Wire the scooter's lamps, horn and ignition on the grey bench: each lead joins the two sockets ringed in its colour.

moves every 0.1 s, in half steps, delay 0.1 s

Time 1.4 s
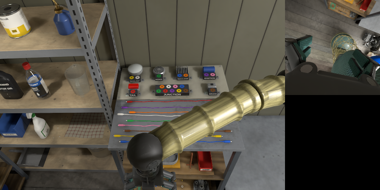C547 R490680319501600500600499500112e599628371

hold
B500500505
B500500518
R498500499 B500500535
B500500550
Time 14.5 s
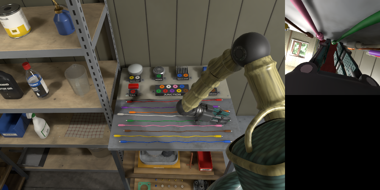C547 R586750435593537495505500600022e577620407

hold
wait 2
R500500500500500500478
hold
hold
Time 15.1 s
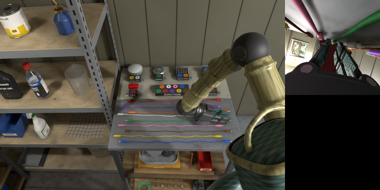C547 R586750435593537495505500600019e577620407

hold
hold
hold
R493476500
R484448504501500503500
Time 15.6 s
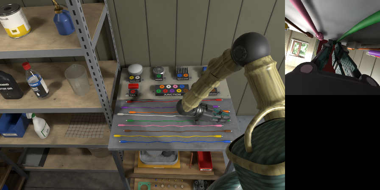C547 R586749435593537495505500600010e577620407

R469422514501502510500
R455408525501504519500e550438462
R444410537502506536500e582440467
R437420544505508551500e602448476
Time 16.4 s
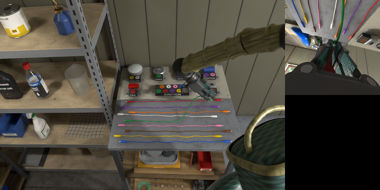C547 R562719450558581492515500599010e605601397

R420480557513516565500
R415488562515516565500e578526525
R410498563517518561500e566534529
R407506564517520558500
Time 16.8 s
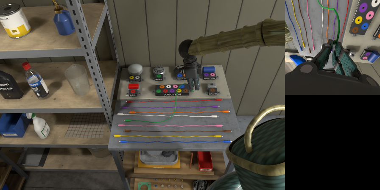C547 R544715463514599496526500597010e623604401

R400516564519522555500
R396524567519522551500
R397538565517518542500
R405552563516516532500
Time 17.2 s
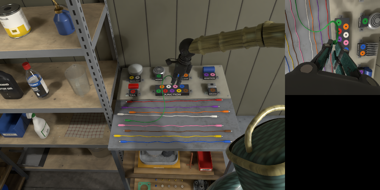C547 R523718477477597510541501591010e627612408

R425562549509510519500e452544539
R447562531505504507500e458544536
R472552516e470532524
R489540507
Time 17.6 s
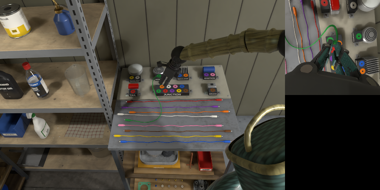C547 R508730486467593516546500589010e618621416

R497522501
hold
hold
hold
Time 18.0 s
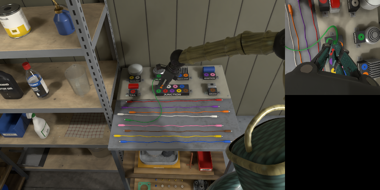C547 R508734487467593517546500589010e615624417

hold
hold
hold
hold
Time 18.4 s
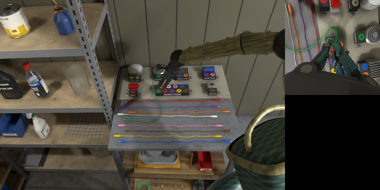C547 R508734487467593517546500589010e615624417

hold
hold
R498502499
R496506495
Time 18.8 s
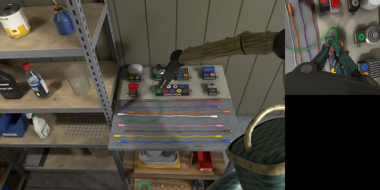C547 R508734487467593517546500589010e615624417

R494508494
R494508494
R494508494499502502500
R494508494
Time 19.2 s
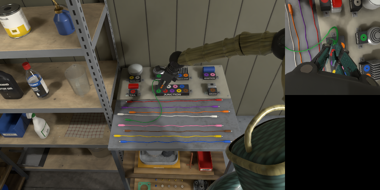C547 R506736486467593517546500589010e614624417

R496508495
R498508496
R499508497
R499510497
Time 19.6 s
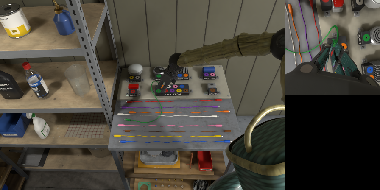C547 R506738485466593517547501588010e613624418

R498510499
R500510500
R500510500
R500512500
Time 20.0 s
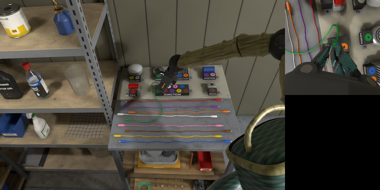C547 R506740485466593517547501588010e612625418

R498516499
R498518499
R498520499
R499524502
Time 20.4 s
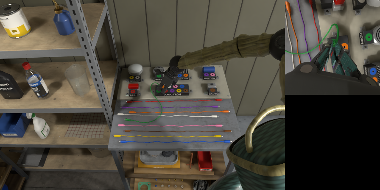C547 R506741484465592518547501588010e612625418

R499528502
R498528499
R499502502498500499500
R499502502498500496500
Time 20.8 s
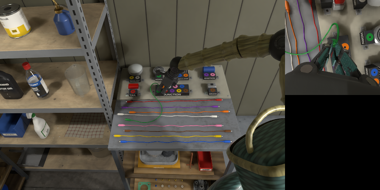C547 R506742484464592518547501588010e612626419

hold
hold
hold
hold
R498500499
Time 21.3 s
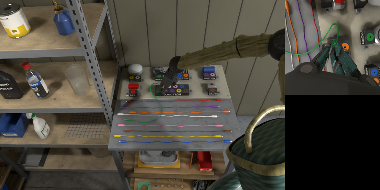C547 R506742485466592517547501589010e612626419

R498498499
hold
hold
R498498499500500500510
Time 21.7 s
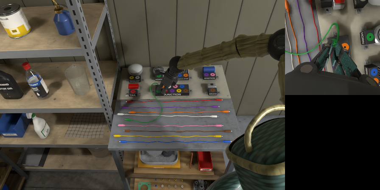C547 R506742485466592517547501588010e612625418

R500494500500500500512
R503476495
R506454490500502500506
R503430474498508499500
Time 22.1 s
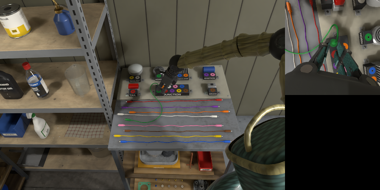C547 R506738484466592517547501588026e612624418

R495418458496518495505
R483430450492538490500e441422431
R474454450487556486506e401428424
R468474456484566484500e383446427
